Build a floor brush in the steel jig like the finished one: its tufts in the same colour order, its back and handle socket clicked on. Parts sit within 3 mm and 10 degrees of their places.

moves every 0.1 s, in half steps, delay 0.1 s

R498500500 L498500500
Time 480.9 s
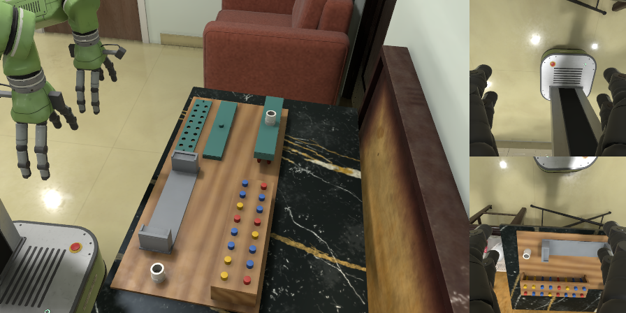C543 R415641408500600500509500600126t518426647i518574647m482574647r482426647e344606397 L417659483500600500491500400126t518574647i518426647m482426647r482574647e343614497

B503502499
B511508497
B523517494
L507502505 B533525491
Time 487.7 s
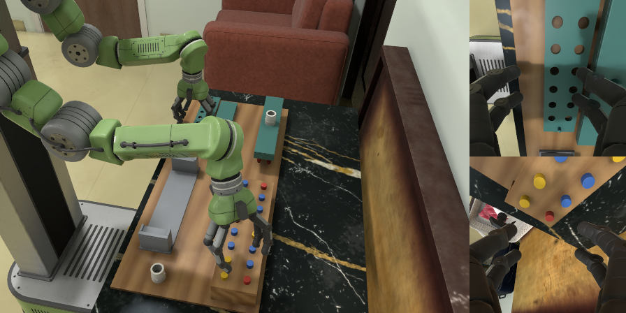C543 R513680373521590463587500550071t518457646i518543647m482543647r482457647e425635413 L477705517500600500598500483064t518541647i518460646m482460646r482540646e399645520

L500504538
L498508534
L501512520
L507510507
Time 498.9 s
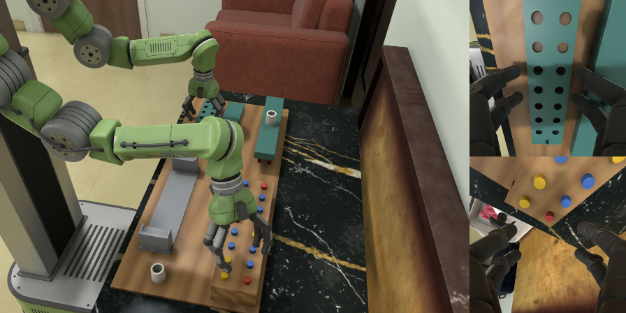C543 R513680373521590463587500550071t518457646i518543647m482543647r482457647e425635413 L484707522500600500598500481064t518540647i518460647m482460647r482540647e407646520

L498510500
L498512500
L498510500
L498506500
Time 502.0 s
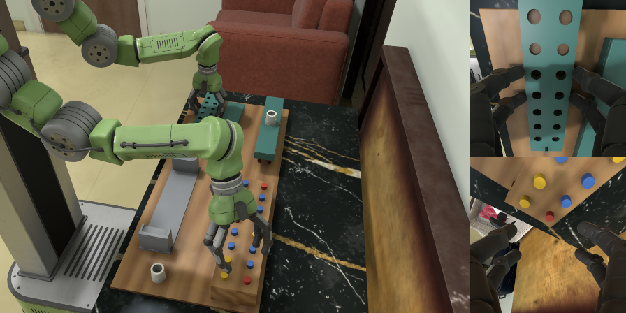C543 R513680373521590463587500550071t518457646i518543647m482543647r482457647e425635413 L487710537500600500598500481055t518536646i518465646m482466646r482536646e411646521

L506500550
L506500548
L504500539
L504500527
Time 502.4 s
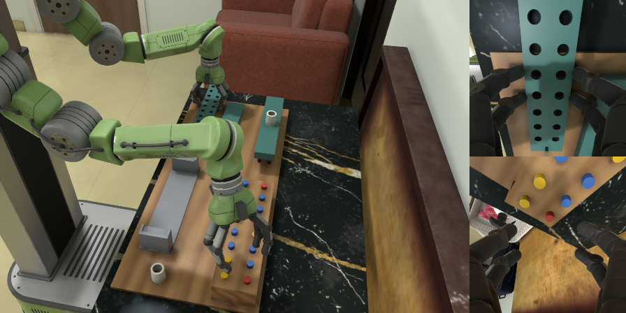C543 R513680373521590463587500550071t518457646i518543647m482543647r482457647e425635413 L488710547500600500598500481055t518536646i518465646m482466646r482536646e414646524

L500500512
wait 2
Li500503500m500504500r500496500
Lt500499500i500501500m500502500r500498500
Lt500501500i500499500m500499500r500501500
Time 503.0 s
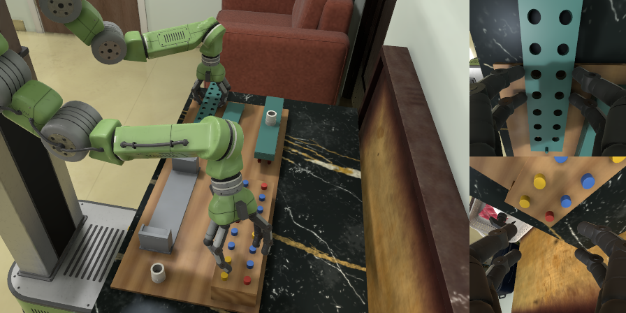C543 R513680373521590463587500550071t518457646i518543647m482543647r482457647e425635413 L489710550500600500598500481056t518537646i518464647m482465646r482537646e416645525

Li500499500r500501500
Lt500502500i500498500m500498500r500502500
Lt500503500i500497500m500497500r500503500
Lt500504500i500495500m500495500r500505500
Li500494500m500494500r500505500
Li500494500m500494500r500505500
Lr500504500
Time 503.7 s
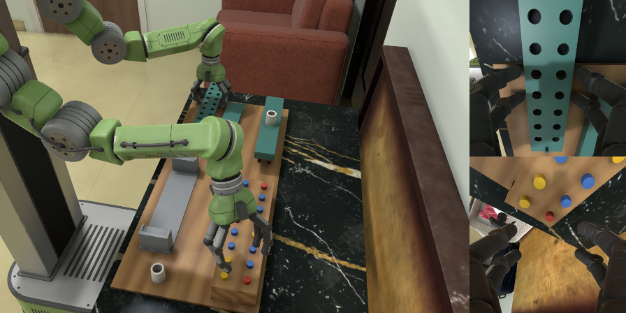C543 R513680373521590463587500550071t518457646i518543647m482543647r482457647e425635413 L489710550500600500598500481064t518541646i518460646m482461646r482540646e416645525

Lm500497500
Lr500503500
L500498502r500502500
L503496517
L506496536i500499500m500501500r500499500
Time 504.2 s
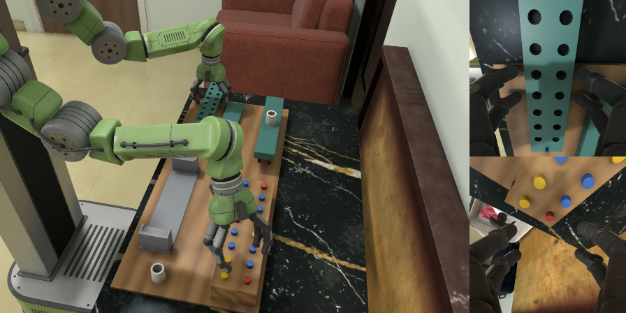C543 R513680373521590463587500550071t518457646i518543647m482543647r482457647e425635413 L489710550500600500598500481068t518541646i518457646m482458646r482544646e416645525

L506496548i500501500m500501500r500498500
L506496550500498500500
L507498542
L503502531
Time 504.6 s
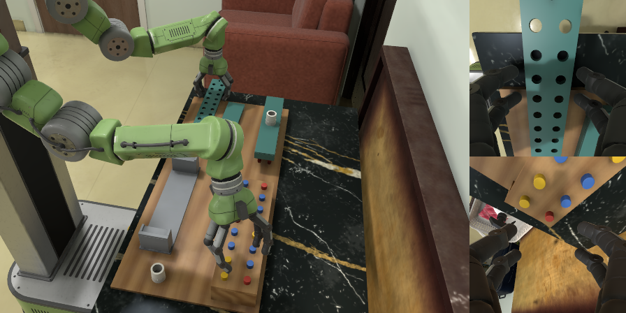C543 R513680373521590463587500550071t518457646i518543647m482543647r482457647e425635413 L490710560500600499598500482067t518541646i518458646m482458646r482542646e420645528

L501506516
L501510506
L498508500
hold
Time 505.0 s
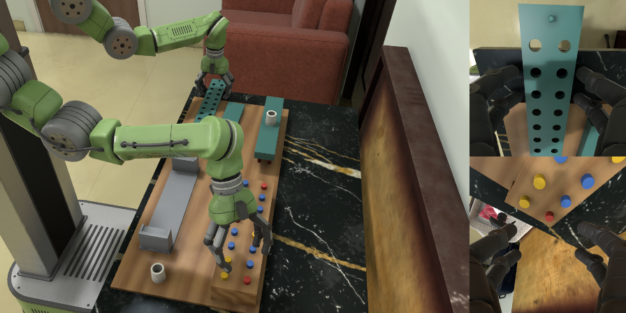C543 R513680373521590463587500550071t518457646i518543647m482543647r482457647e425635413 L491712564500600500598500482067t518541646i518458646m482458646r482542646e422644530

hold
hold
Lt500495500i500505500m500505500r500495500
Lt500489500i500511500m500511500r500489500
Lt500497500i500505500m500505500r500495500
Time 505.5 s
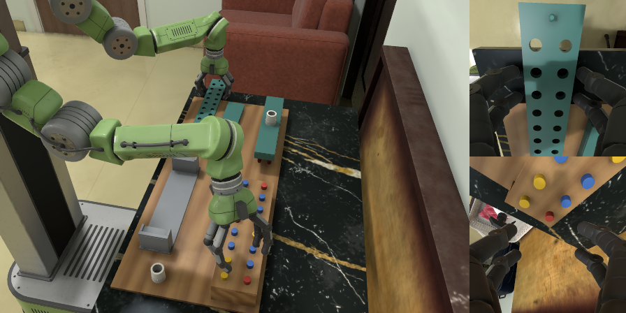C543 R513680373521590463587500550071t518457646i518543647m482543647r482457647e425635413 L491712563500600500598500482063t518539646i518460646m482460646r482540646e422644529

Lt500491499i500514498m500514498r500486498
Lt500484496i500525494m500525494r500476494
Lt500477493i500532490m500532490r500468490
L498496500t500478494
L498488500r500469491
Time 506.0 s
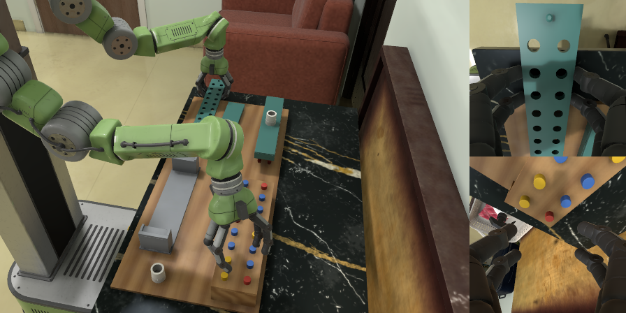C543 R513680373521590463587500550071t518457646i518543647m482543647r482457647e425635413 L491712563500600500598500482052t518534646i518466646m482466646r482534646e422644529

L498480500
L498476500
L500474500
L500474500
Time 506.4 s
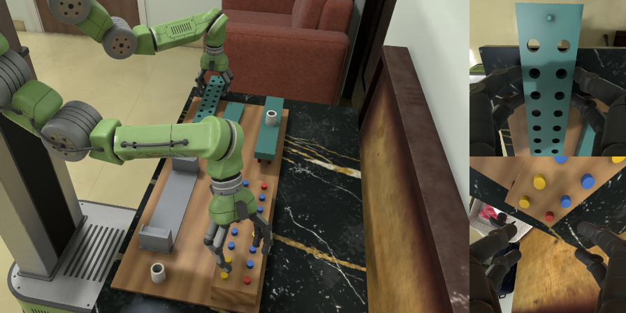C543 R513680373521590463587500550071t518457646i518543647m482543647r482457647e425635413 L491708563500600500598500482052t518534646i518466646m482466646r482534646e421644529

L498480500
hold
hold
hold
L499468496
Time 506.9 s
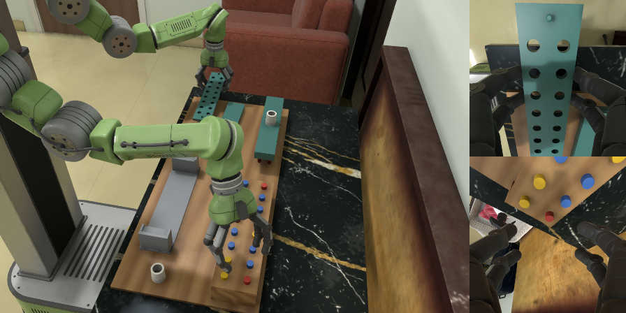C543 R513680373521590463587500550071t518457646i518543647m482543647r482457647e425635413 L491705563500600500598500482052t518534646i518466646m482466646r482534646e422643529

L496438489
L492434466
L488448437
L484470412
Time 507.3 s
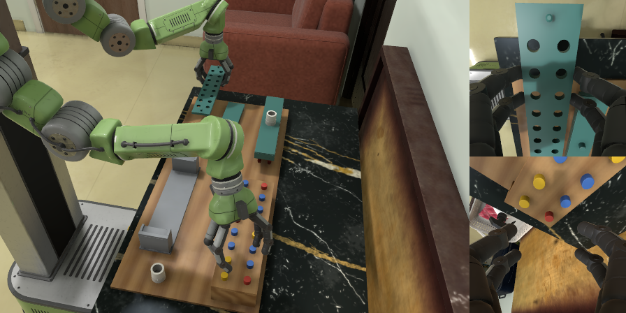C543 R513680373521590463587500550071t518457646i518543647m482543647r482457647e425635413 L490696560500600500598500482052t518534646i518466646m482466646r482534646e420641528

L481488395
L480498389
L480500389
L478500391
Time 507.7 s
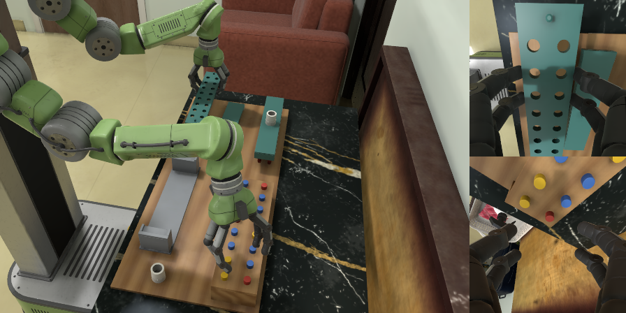C543 R513680373521590463587500550071t518457646i518543647m482543647r482457647e425635413 L487692539500600501598500482052t518534646i518466646m482466646r482534646e412642522

L478500391
L480500389
L480498389496500499500
L480498389
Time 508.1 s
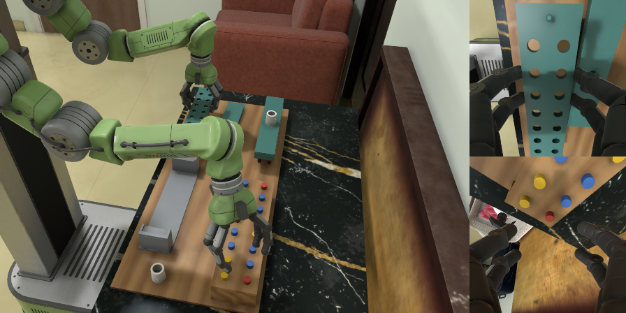C543 R513680373521590463587500550071t518457646i518543647m482543647r482457647e425635413 L483692515500600501598500482052t518534646i518466646m482466646r482534646e407643520

L480500389
L480500389
L480500391
L480498391
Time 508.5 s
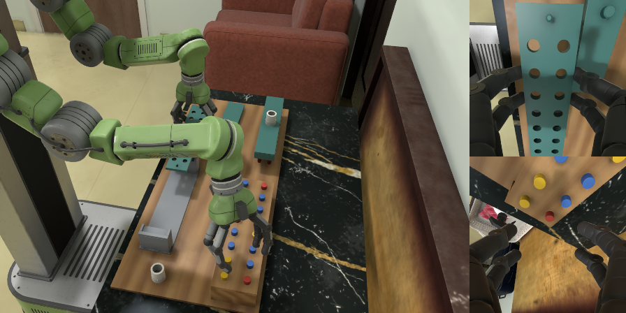C543 R513680373521590463587500550071t518457646i518543647m482543647r482457647e425635413 L478692491500600501598500482052t518534646i518466646m482466646r482534646e408644518

L480498389
L480498389496500501500
L480498391
L483498398
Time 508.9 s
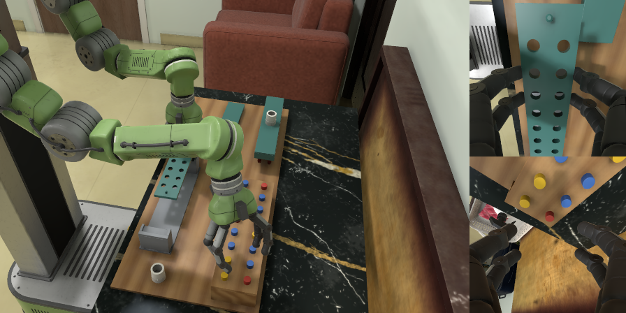C543 R513680373521590463587500550071t518457646i518543647m482543647r482457647e425635413 L474692467500600500598500482052t518534646i518466646m482466646r482534646e413644512

L484502412
L488512439
L493522466
L498516489
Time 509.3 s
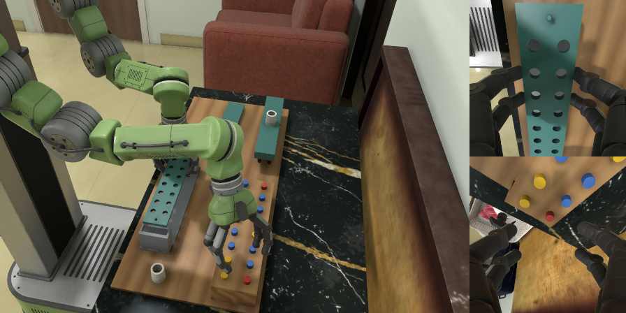C543 R513680373521590463587500550071t518457646i518543647m482543647r482457647e425635413 L471693448500600500598500482052t518534646i518466646m482466646r482534646e418644503

L498504500
hold
hold
hold
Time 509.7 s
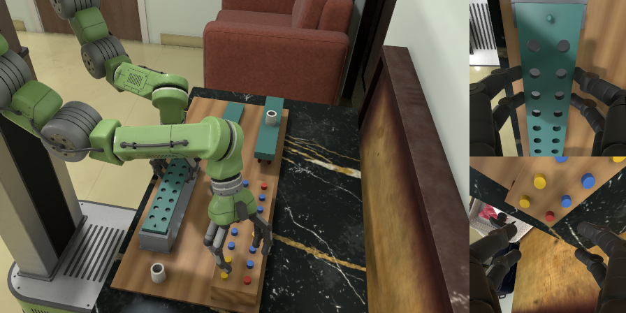C543 R513680373521590463587500550071t518457646i518543647m482543647r482457647e425635413 L471696446500600499598500482052t518534646i518466646m482466646r482534646e418644502

L500500502
L500504502
L500506502
L500506502
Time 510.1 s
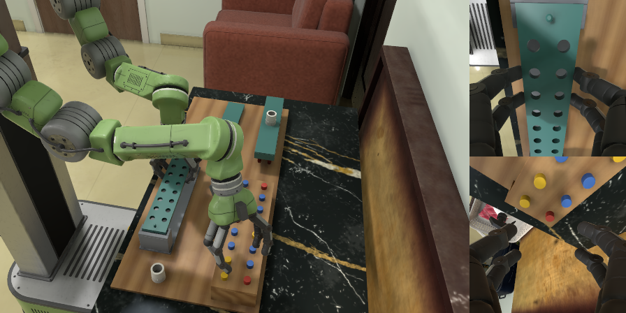C543 R513680373521590463587500550071t518457646i518543647m482543647r482457647e425635413 L471697447500600499598500482052t518534646i518466646m482466646r482534646e418644503

L500506502
hold
hold
hold
R498502500t500506500i500495500m500495500r500506500 L498500502t500489498i500516497m500516497r500484497
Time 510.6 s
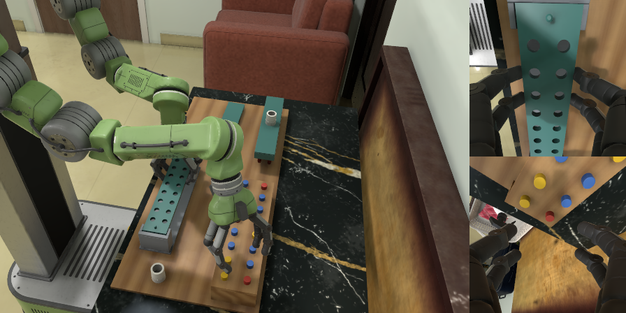C543 R513680373521590463587500550071t518457646i518543647m482543647r482457647e425635413 L471698447500600499598500482052t518534646i518466646m482466646r482534646e418645503

R498508498t500511500i500489500m500489500r500511500 L498502502t500500501i500501500m500501500r500499500
R499510496t500512500i500488499m500488499r500512500 Lt500501500i500499500m500499500r500501500
R497510495t500512500i500488500m500488500r500512500 Lt500501500i500499500m500499500r500501500
R496510497t500512500i500488500m500488500r500512500 Lt500501499i500498500m500498500r500501500
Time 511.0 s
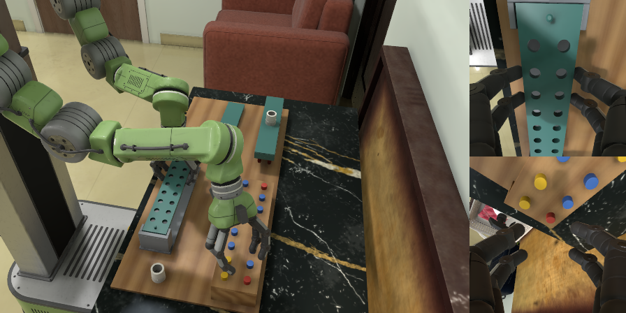C543 R513682372521590463587500550050t518467646i518533647m482533647r482467647e425635413 L471698447500600499598500482056t518536647i518464646m482464646r482536646e418645503

R498508498t500511500i500488500m500488500r500512500 L498496502t500502500i500498500m500498500r500502500
R498508498t500506499i500491498m500491498r500509498 L498474502t500508500i500492500m500492500r500508500
R498508498t500520492i500470488m500470488r500530488 L499454504500498498500t500507500i500493500m500493500r500507500
R496510497t500502500i500498500m500498500r500502500 L503454517500490500500t500505500i500495500r500505500
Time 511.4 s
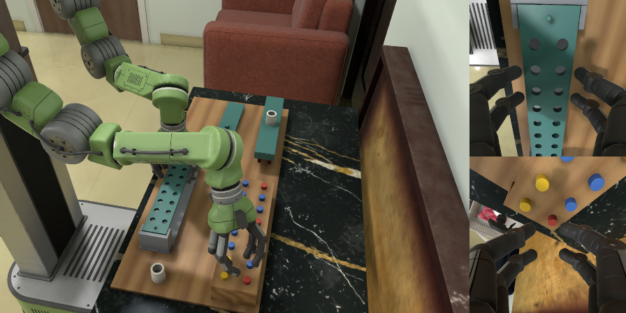C543 R513684371521590463587500550025t518479646i518521646m482521646r482480646e425635413 L471694447500600499598500482065t518541646i518460646m482460646r482540646e418644503

R496508497t500513495i500481493m500481493r500519493 L507468534500480500500
R498506500t500491504i500512505m500512505r500488505 L513484553500464500500
L517494568500450500500
Ri500513505 L518500576500446502500
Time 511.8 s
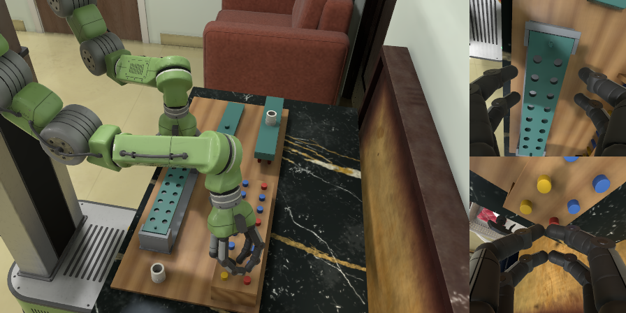C543 R513686370521590463587500550007t518487644i518509643m482510643r482490643e425636413 L473689455500600499600500503071t518543646i518457646m482457646r482543646e417643506

R498496502 L519500578502446500500
L521500579502444500500
R498498500 L519500578502444500500
L519500578502446500500
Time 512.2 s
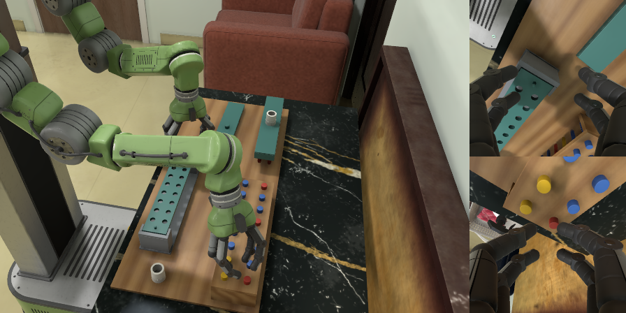C543 R513686370522590463587500550023t518480646i518519647m482519646r482481646e425636413 L478689472500600499590500544071t518543646i518457646m482457646r482543646e414645512

L519500578502446500500
L519500578502446500500
L519500578502446500500
L519500578502444500500
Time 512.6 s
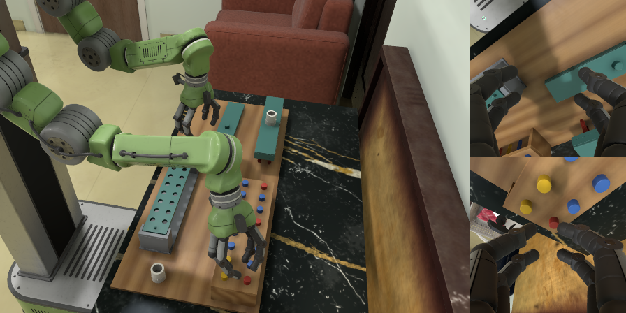C543 R513686370521590463587500550023t518480646i518519647m482519646r482481646e425636412 L483689489500600499565501576071t518543646i518457646m482457646r482543646e413646516

L519500578502446500500
L518500572502450498500
L516498563502456498500
L511498544500468500500
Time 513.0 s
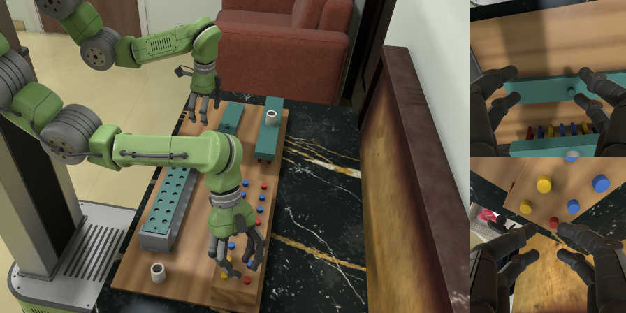C543 R513686370521590463587500550023t518480646i518519647m482519646r482481646e425636412 L487689506500600500530500596071t518543646i518457646m482457646r482543646e413647518

L506498525500482500500
L502500512502492500500
hold
hold
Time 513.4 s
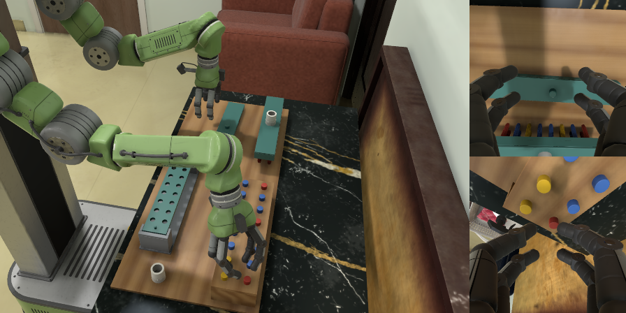C543 R513686370521590463587500550023t518480646i518519647m482519646r482481646e425636412 L488689511500600500517500599071t518543646i518457646m482457646r482543646e414647519

hold
R505498495500510500500 L498498500
R510500488500522500500
R515502484500530500500
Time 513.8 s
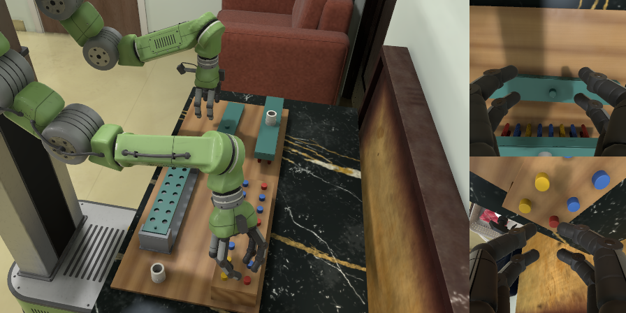C543 R514686369519590462589500545023t518480646i518519647m482519646r482481646e426635412 L488689511500600500517500598071t518543646i518457646m482457646r482543646e414647519

R517506483500532500500
R514510486500526500500
R508516489500516500500
R503524494500508498500
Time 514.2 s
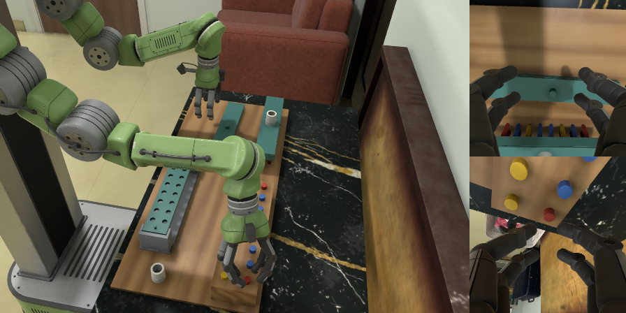C543 R517688366511591459597500526023t518480646i518519647m482519646r482481646e435631410 L489689511500600500517500598071t518543646i518457646m482457646r482543646e414647519

R500528498
R498518500
hold
hold
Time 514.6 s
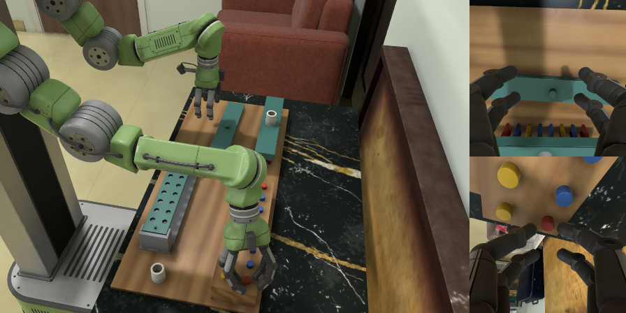C543 R518693365510590459597500524023t518480646i518519647m482519646r482481646e436631410 L488689511500600500517500598071t518543646i518457646m482457646r482543646e414647519

R498502502t500502500i500497500m500498500r500502500
R500504502t500504500i500495500m500496500r500504500
R500504502t500504500i500495500
R498500502t500504500i500495500m500496500r500504500
Rt500504500m500496500r500504500
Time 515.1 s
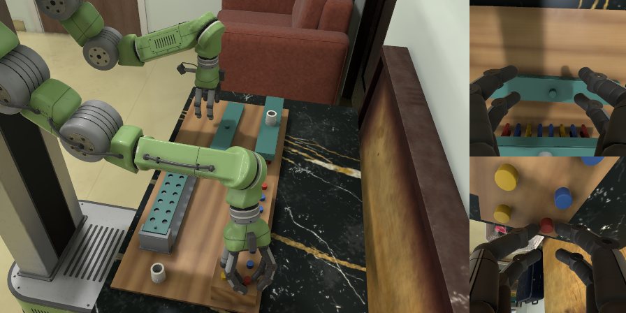C543 R518694365510590459597500524016t518483646i518515647m482516646r482484646e436631410 L488689511500600500517500598071t518543646i518457646m482457646r482543646e414647519

R498494500t500502499i500496498m500498499r500502499
R498472500t500505498i500491497m500494498r500506498
R498444502t500506498i500489496m500493497r500507497
R498418502m500493497r500507497
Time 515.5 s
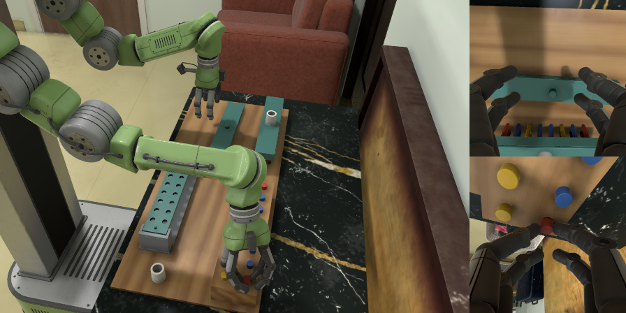C543 R518692365511590459597500524013t518485646i518513646m482513645r482488645e436631410 L488689511500600500517500598071t518543646i518457646m482457646r482543646e414647519

R493406505t500507497m500495498
R465432525r500503499
R435470548r500502500
R419492561
